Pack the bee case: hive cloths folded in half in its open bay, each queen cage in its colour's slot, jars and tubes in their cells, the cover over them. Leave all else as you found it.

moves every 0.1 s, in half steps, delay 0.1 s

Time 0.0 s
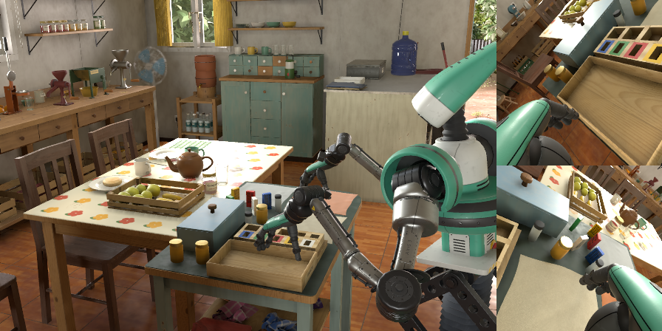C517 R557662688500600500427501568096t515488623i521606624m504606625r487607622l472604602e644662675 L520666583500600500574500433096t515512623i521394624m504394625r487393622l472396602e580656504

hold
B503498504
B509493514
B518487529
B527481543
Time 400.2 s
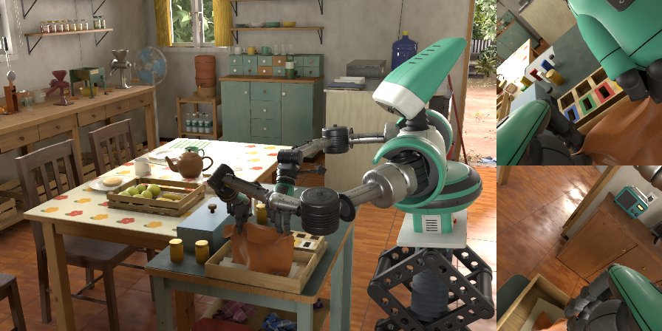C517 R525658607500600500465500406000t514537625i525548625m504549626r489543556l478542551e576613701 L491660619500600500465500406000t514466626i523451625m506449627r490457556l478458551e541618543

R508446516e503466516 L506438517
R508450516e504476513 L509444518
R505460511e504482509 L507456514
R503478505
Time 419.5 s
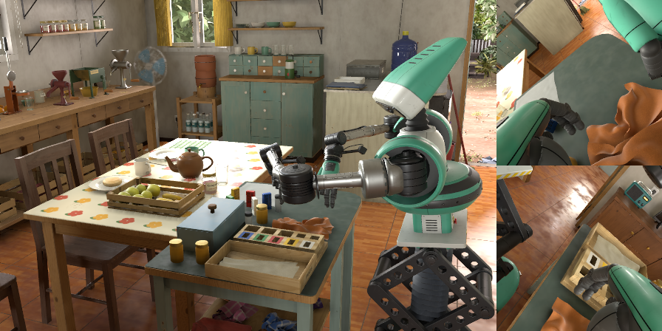C517 R571668681500600500465500406061t515509625i524585625m507586626r491540566l479539560e643618754 L528668693500600500465500406058t515489624i523417625m506416625r490460566l479461559e532619589

R486532485t500505500i500497500m500497499l500500499 L481530489t500496500i500505500m500505500
R486538485t500499500i500499500m500499500l499500500 L483538488t500496500i500504500m500505500
R486540485t500503500i500496500m500496500 L482540491t500496500i500504500m500505500
R489542486t500504500i500495500m500495500l500500501 L485542492t500496500i500504500m500505500e502514499
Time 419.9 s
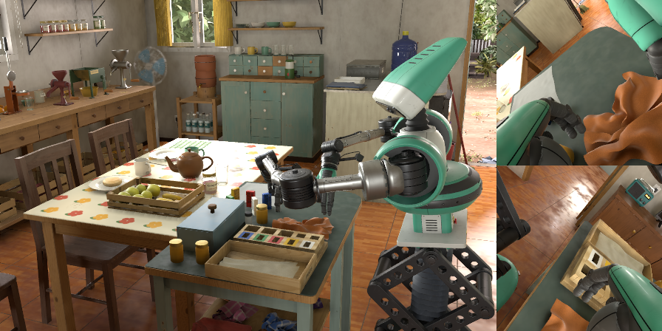C517 R568675678500600500465500406057t515511625i524582625m507583625r491540566l479539559e638622753 L524675691500600500465500406046t515484624i523424625m506422625r490460566l479461559e533623588

R488544488t500504500 L486544494t500496500i500504500m500504500e503514501
R488548490t500504500i500497500m500496500 L488550493t500496500i500504500m500504500e505520502
R489546492i500498500m500498500l500500499 L491546495t500496500i500503500m500504500e506522504
R497528495t500499500i500499500m500499500 L495528498t500499500i500499500m500501500
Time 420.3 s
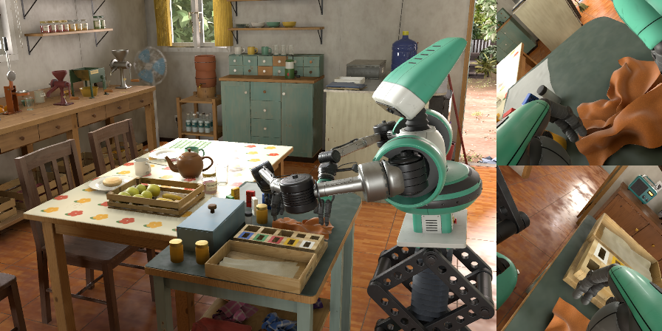C517 R565685676500600500465500406046t515515625i524577625m507577625r491540566l479539560e635626752 L521685689500600500465500406037t516480624i523429625m506428625r490460566l479461559e534627588

R499508498t500502500i500498500m500499500 Lt500494499i500502500m500503500r500500499
Ri500499500 L500498500t499498500i500501500m500501500
Rt500502500i499500500l500500501 Lt500494499i500503500m500503499
Ri500501500 Lt500502500i500499500m500500501
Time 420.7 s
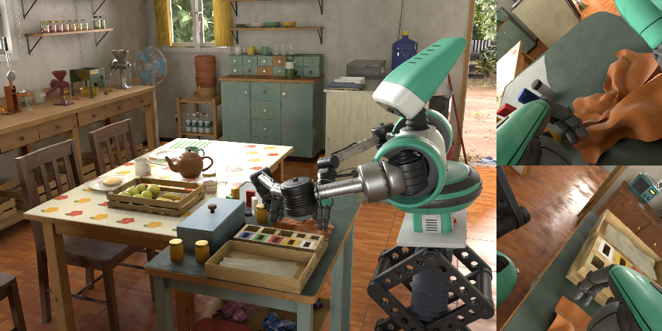C517 R565687675500600500465500406043t515517625i524575625m507576625r491540566l478539559e634627751 L521687689500600500465500406030t515475624i523430625m506430625r490460566l479461559e534627588

Rt500501500i500499500m500499500 L500500500t500501500i501500500
R499512494t500502500 L501512497m500499501
R497530488t500509498i500496499m500496499r499500499l501500499 L505530496
R495540485t500503500i500497500m500497500r499500500l501500500e481512493 L504538494
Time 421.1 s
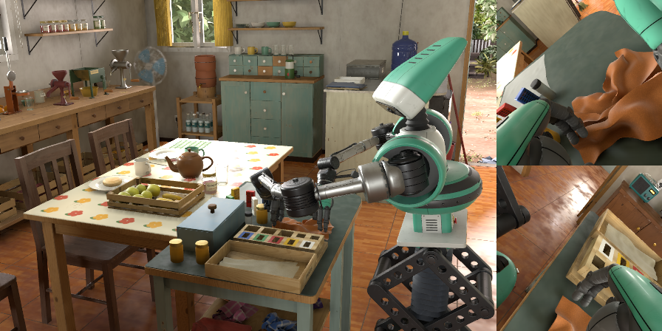C517 R564690674500600500465500406039t515520624i524574625m507574625r490540566l479539560e633628751 L521690689500600500465500406031t515476624i524430625m506430626r490460566l479461559e534629588

R493536486t500506499i500497500m500497500l500500499 L505536496
R496526491t500498501i500501501m500501501l500501500 L503526496
R500518496i501500500m500500501 L504520498i499500500
R500510500t500498500i501500500 L502512499
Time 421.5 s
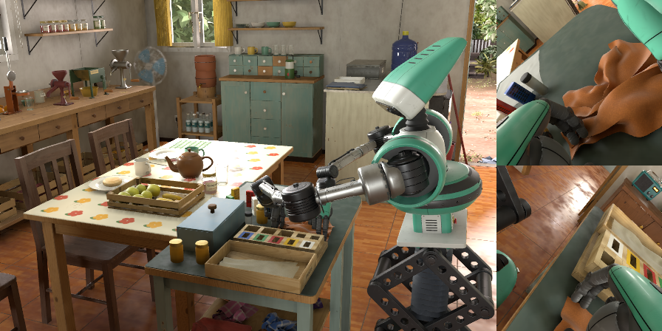C517 R564696672500600500465500406035t515522624i524573626m506572625r490540566l479539559e631630750 L521695688500600500465500406031t515476624i524431625m506431625r490460566l479461559e535632588

Ri500499500 L502506499i499499501
Rl500499500 Li500499501
Ri499499500m500499500 Lm501500500
Rt500504500i500494500m500495500 Lt500496500i500505500m501504500
hold
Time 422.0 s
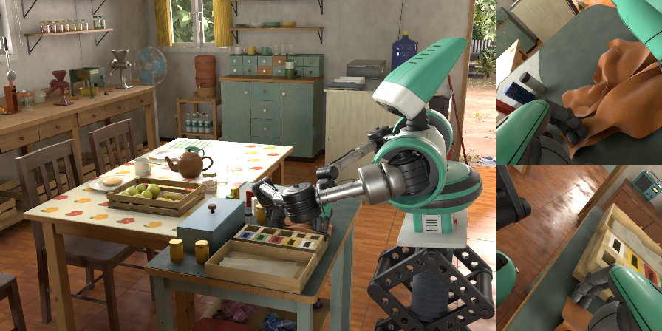C517 R563696672499600500465500406034t515522624i524571626m507571625r490540566l478539560e631630750 L522696688500600501465501406029t515476624i524431626m506431625r490460566l479461559e535632588

Ri500494500m500495500 Li500506500
Rt500504501i500494500m500500499 Lt500497500i500506499m500504500
Ri500494500m500501500 Lt500497500i500506499m500504500
Rt500504500i500494500 Li500506499m500504500
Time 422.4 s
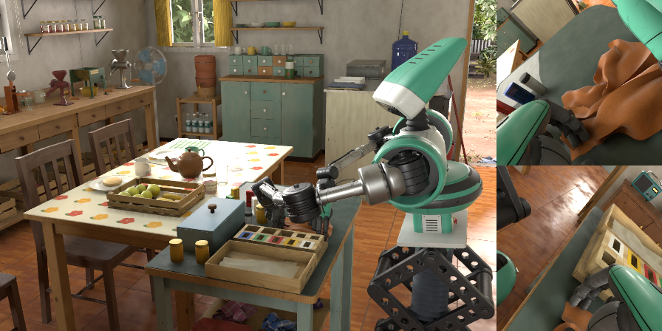C517 R563696672500600500465500406026t515525625i524563626m507570625r490540566l478539560e631630750 L522696688500600501465501406020t515471624i524437625m506436625r490460566l479461559e535632588

Rt500506499i500493499 Lt500497500i500505500m500504500
Rt500506499i500493499 Lt500497500i500505500m500504500
Ri500493500 Lt500497500i500505500m500504500
Rt500505500i499494500 Lt500497500i499502499m500505500
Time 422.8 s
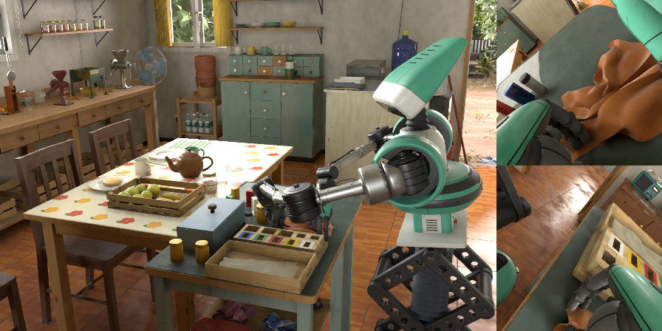C517 R563696672500600500465500406019t515529624i524557626m507570625r490540566l478539560e631630750 L522695688500600501465501406013t516468624i524440626m507440625r490460566l479461559e535632588

Ri499494500 Lt499497500i499501499m500505500
Rt500504500i499492499 Lt499497500m500505500
Rt500504500i500492498 Lt500497500m500505500
Rt500504500 Lt500496500i500501499m500505500
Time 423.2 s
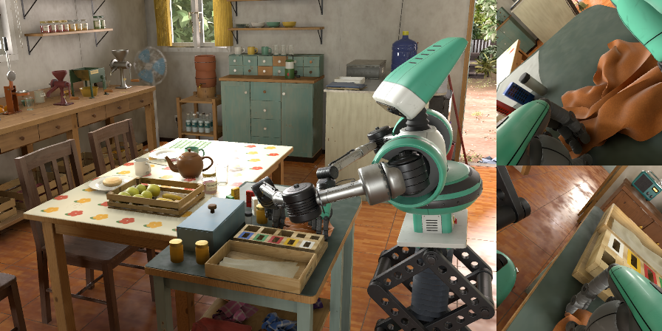C517 R563696672500600500465500406012t515534624i524552626m507571626r490540566l478539560e630630750 L522696688500600501465501406007t515464624i524439626m507446625r490460566l479461559e535632588

Rt500505500 Li500501500m500505500
Rt500505500i499497499 Lt500496500m500505500
Rt500501500i499500500m500498500 Lt500497500i499500500m500505500
Rt501510496i498495498m499494498r500500499l501501499 Lt500496500i499500500
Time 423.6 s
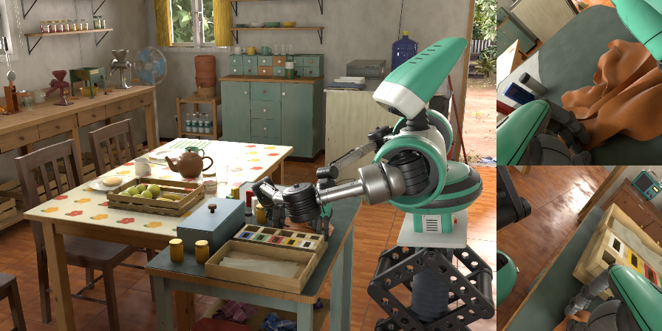C517 R564696672500600501465500406009t515536625i525550625m507570626r490540566l478539560e631630750 L522696688500600501465500406001t515461624i524439626m507451626r490460566l479461559e535632588

Rt502519492i496490496m499489496r500500497l501500497 Lt500496500i500500499
Rt503524490i496488495m499489496l501501497 Lt500495500
Rr500500497 Lt500494500
Rr500500497l501501497 Lt500493499i500499500
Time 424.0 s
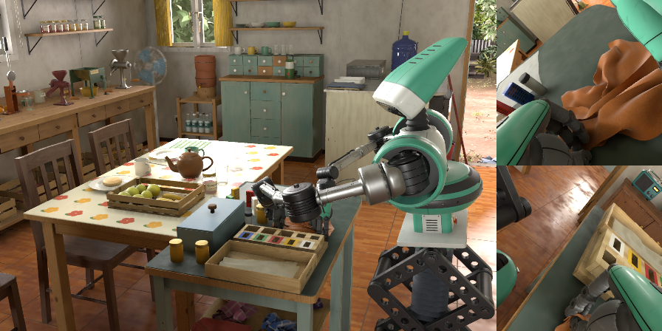C517 R563696672500600500465500406000t513542622i525549625m506560622r490540563l479540557e631630750 L522696688500600500465500406000t515460626i524439625m507451626r490460566l479461559e535632588

Rt505518493 Lt500494499
Ri495488495m500497499r500500497l500500498 Lt500490496i499502500m499506497l500500499
Rt505518493m500496499r500501497l500500498 Lt501483493i499507499m498510495r500500497l500500497
Rl500500498 Lt502476488i498510497m498513492
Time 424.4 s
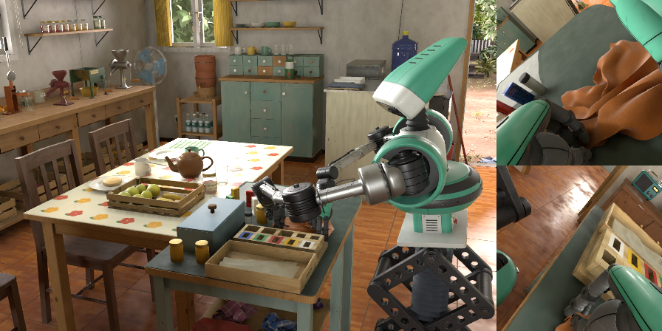C517 R564696672500600500465500406000t512543622i524549625m506560622r490540560l479540554e631630750 L522696688500600500465500406000t516456625i523440625m507451626r490460565l479461558e535632588

Ri496487494r500501497l500501498 Lr500500497
Rl500501498 Lt500484492i499507497r500500497l501499498
R500496500r500501498 L497496499m500504498r500500497l501499498
R502482499l500501499 L497482499r500500497l501499498
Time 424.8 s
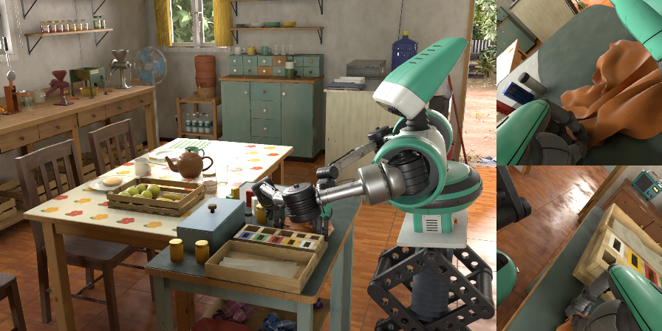C517 R564696672500600500465500406000t511544622i523550626m506560623r490541557l478541551e631630750 L522696688500600500465500406000t517448621i523440624m505460621r490460561l479460555e535632588

R504468498r500502499 L499468498r500500497l500500498
R504460498 L500460500l500500498
R504468498 L502468499r500499498l500500498e495480498
R502482499 Ll500499498
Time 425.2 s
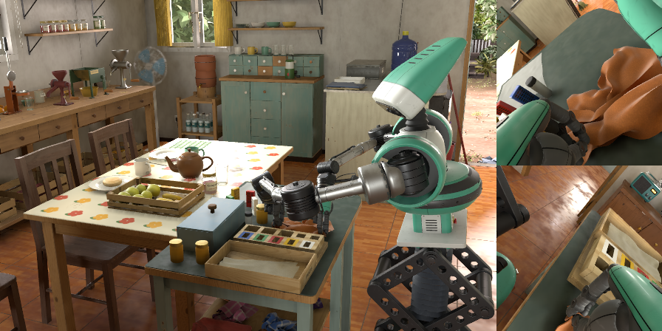C517 R564689672500600500465500406000t511544622i523550626m506560623r490543556l478542551e631628751 L522689688500600500465500406000t517448621i523440624m505460621r491460558l479459553e534629587

L500496500r499499499
R500500500 Lm500499498r499499499
Ll500499499
R502498499 L502498499t501489495m500499499
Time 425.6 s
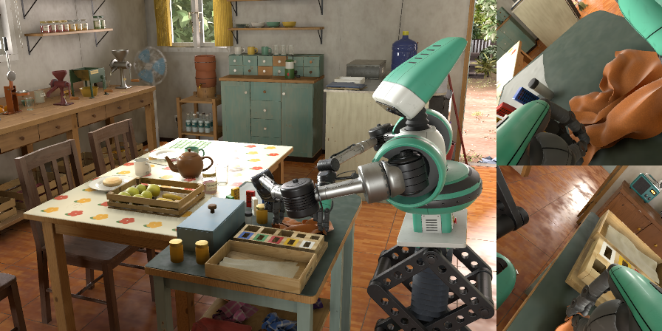C517 R564689672500600500465500406000t511544622i523550626m506560623r490543556l478542551e632627751 L521689688500600500465500406000t517447621i523440624m505459620r490459557l478458551e534628587

R501494497 L502496499t500500499i499506499m501495502r500500502l501501502
R500488496 L502496499t498514502i500502500m500486504r500501506l501503506
R500486496 L502494499t498520503i501499501m501486504r500501505l501502505
R502486495 L501494497t497516503i501500501m501485505l500501503
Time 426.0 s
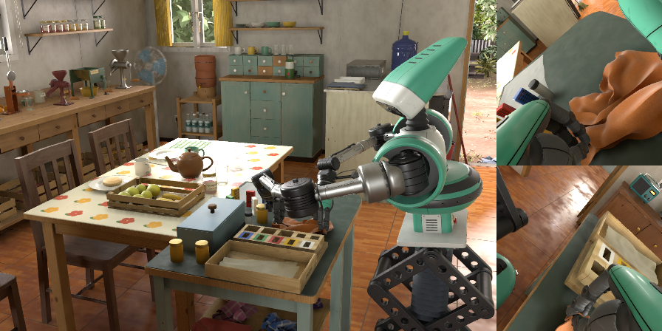C517 R564687671500600500465500406000t511544622i523550626m506560623r490543556l478542551e631627751 L522688688500600500465500406000t517456622i524441625m505450623r490460562l479461556e534628586

R502486495 L501494497t498515502i500494501m501486503r500500502l500500502
R501484493 L503494496t499507500i500497500m500492501r500500502
R499484494 L504494498t500509500i500493500m500491500r500500502l500500502
R501484493 L504494498t500502501i500498500m500497500r500500502l500500502
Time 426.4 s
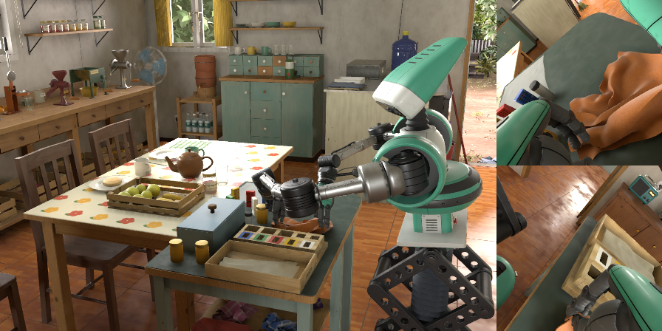C517 R564684670500600500465500406000t511544622i523550626m506560623r490543556l478542551e631626751 L522687687500600500465500406019t515471624i524436626m506436625r490460564l479461558e533627586

R501484493 L502494499t500506501i500494500m500493500r500500502
R502484495 L501494497t500503500i500497500m500497500
R500486496 L503494496t500508500i500492500m500492500
R500486496 L503494496t500502500i500498500m500499500
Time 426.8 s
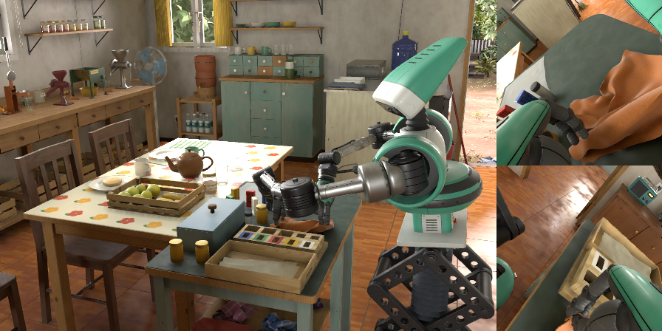C517 R564681669500600500465500406000t511544622i523550626m506560623r490543556l478542551e630625751 L523686687500600500465500406031t515476625i524430626m506430625r490460566l478461559e533627585

R501488493 L502494499t500506500i500494500m500494500
R500490496 L502496499t500506500i500494500m500494500
hold
hold
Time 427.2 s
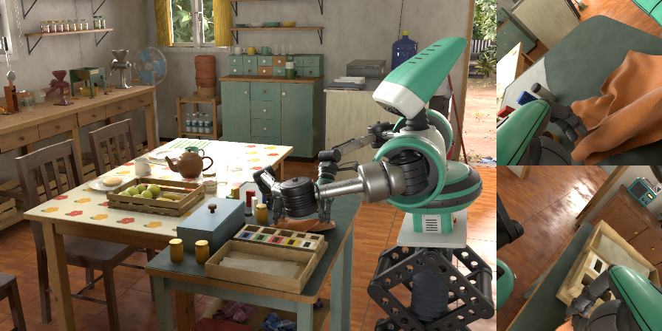C517 R564679668500600500465500406000t511544622i523550626m506560623r490543556l478542551e629625751 L523685686500600500465500406045t514483625i524423626m506423625r490460566l478461559e533626585

hold
hold
L503512505t501498500i500503500m500503500
L505524511
L507530514
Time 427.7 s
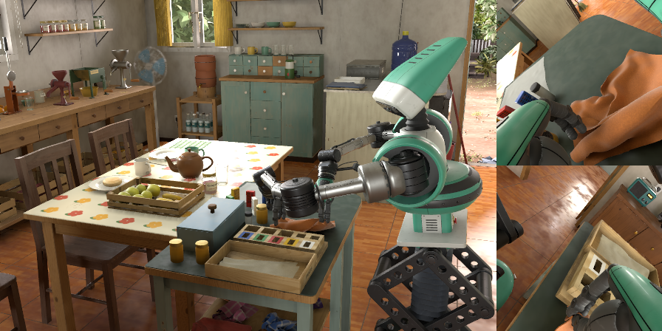C517 R564679668500600500465500406000t511544622i523550626m506560623r490543556l478542551e629625751 L524687688500600500465500406044t515483625i524424626m506424625r490460566l478461559e534628586

L504526513
L503518507
R502498499 L501512502
hold
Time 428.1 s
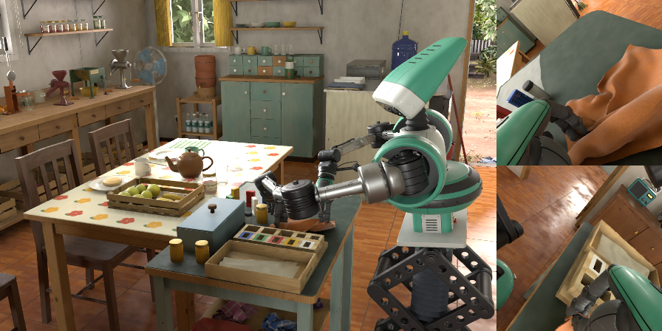C517 R564679668500600500465500406000t511544622i523550626m506560623r490543556l478542551e629625751 L524691689500600500465500406042t515482625i524425626m506425625r490460566l478461559e534630588

L500502500
hold
R500500500 Lt500495500i500507500m500505500
hold
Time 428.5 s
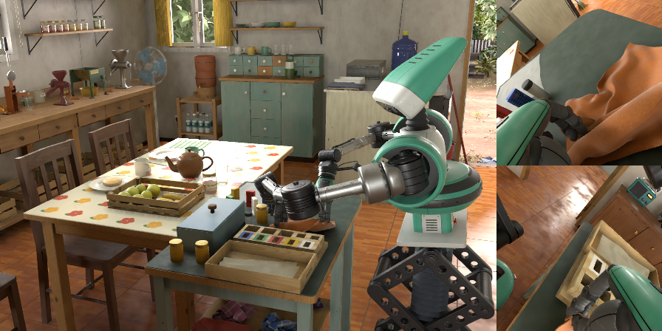C517 R564679668500600500465500406000t511544622i523550626m506560623r490543556l478542551e629625751 L524692689500600500465500406040t515481625i524426626m506426625r490460566l478461559e534630588

Lt500495500i500507500m500505500
Lt500495500i500507500m500505500
Lt500495500i500507500m500505500
Lt500495500i499507500m500505500
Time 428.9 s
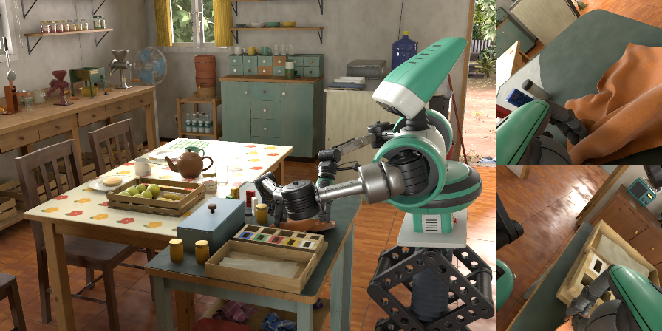C517 R564679668500600500465500406000t511544622i523550626m506560623r490543556l478542551e629625751 L524692689500600500465500406026t515475625i524436626m506433626r490460566l478461559e534630588

Lt500494500i499507500m500505500
Lt500494500i500507500m500505500
Lt500495500i500507500m500506500
Lt500494500i500507500m500506500
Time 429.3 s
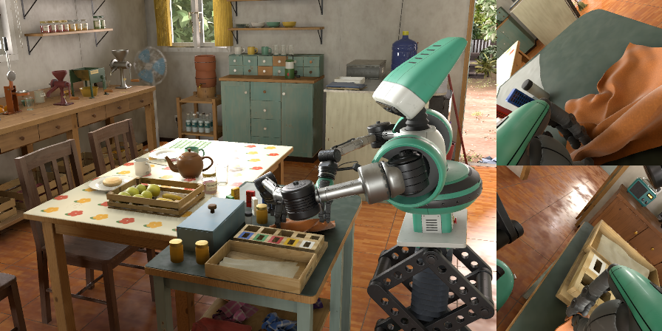C517 R564679668500600500465500406000t511544622i523550626m506560623r490543556l478542551e629625751 L524692689500600500465500406012t516468625i524444626m506439626r490460566l478461559e534630588

Lt499494500i500507499m500506500
Lt499494500i500508498m500506500
Lt500494499m500506499
Lt500493500m500506500
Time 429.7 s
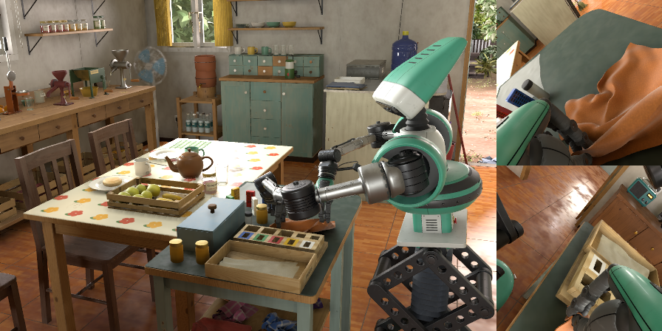C517 R564679668500600500465500406000t511544622i523550626m506560623r490543556l478542551e629625751 L524692689500600500465500406000t515464625i525451625m506446626r490460566l478461559e534630588

Lt500492499m500506499
Lt500496499m500506499
Lt501490497i498505499m500504498
Lt502481493i497508496m499508495r500500498l501500498
Lt503472489i495512495m498511493r500500497
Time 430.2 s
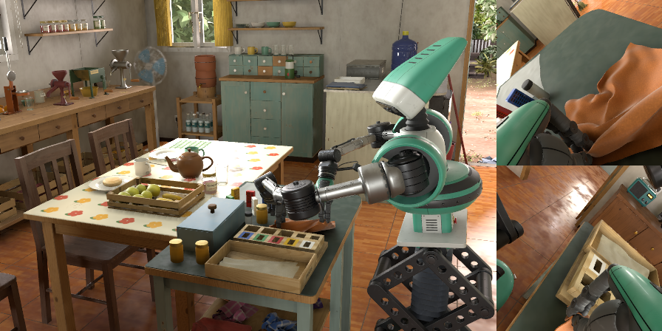C517 R564679668500600500465500406000t511544622i523550626m506560623r490543556l478542551e629625751 L524692689500600500465500406000t514463626i525452625m507449626r490460566l478461559e534630588

Lt503471488m498512493l501500497
Lr500500497
Li496513494r500500497l501500498
Lm503509495l500500498
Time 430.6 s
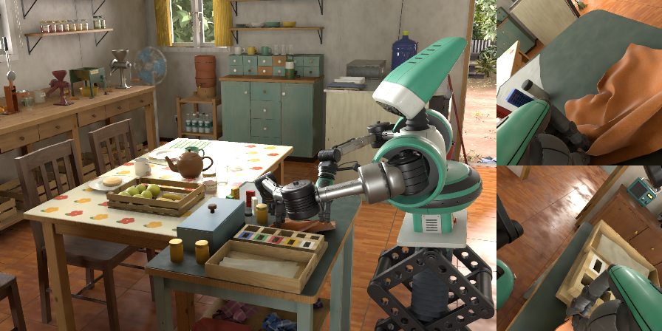C517 R564679668500600500465500406000t511544622i523550626m506560623r490543556l478542551e629625751 L524692689500600500465500406000t512461625i523451625m502451625r490460562l479461556e534630588

Lr500500497l500500498
Ll500500498
Lm503510494r500499497l500499498
Ll500499498
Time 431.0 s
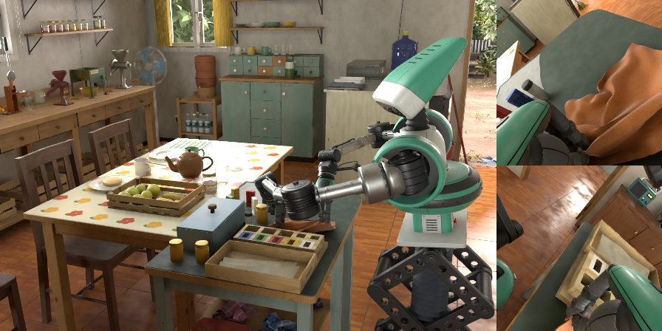C517 R564679668500600500465500406000t511544622i523550626m506560623r490543556l478542551e629625751 L524692689500600500465500406000t512461625i521450625m503450625r490460559l479460554e534630588

Lr500499498l500499498
R502498499 L500496500r500499498
R502490499 L501482502l500499499
R500484500 L501468502r500499499
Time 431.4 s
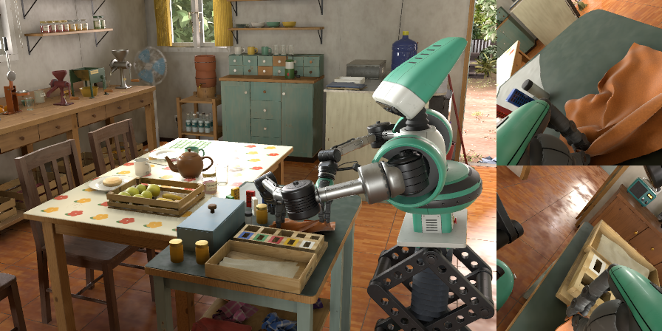C517 R564679668500600500465500406000t511544622i523550626m506560623r490543556l478542551e629625751 L524691689500600500465500406000t513462625i522451625m509449625r490459557l478459551e534629588

R500480500 L501460502r499498499
R502482499 L501464502e494478501
L502476504
hold
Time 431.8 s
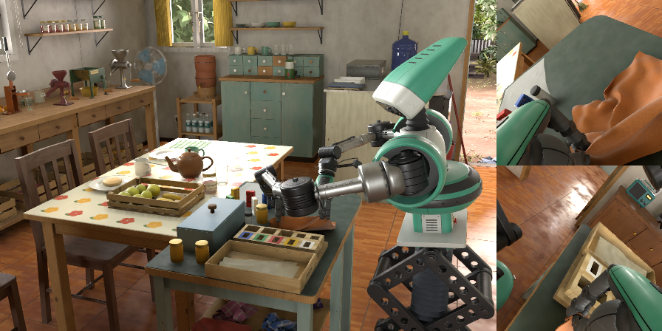C517 R565675668500600500465500406000t511544622i523550626m506560623r490543556l478542551e629624751 L524684690500600500465500406000t513462625i522451625m508449625r490457556l478458551e533625588

hold
hold
hold
hold
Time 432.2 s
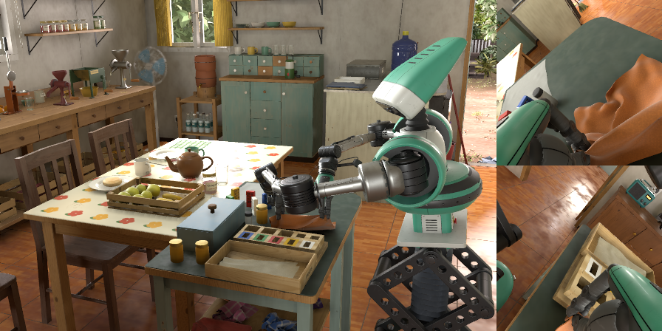C517 R565675668500600500465500406000t511544622i523550626m506560623r490543556l478542551e629624751 L524684690500600500465500406000t512462625i521451625m508449625r490457556l478458551e533625588

hold
R505482506 L501482502
R511464513 L502464504
R513454518 L503452507
R516452519 L506452508
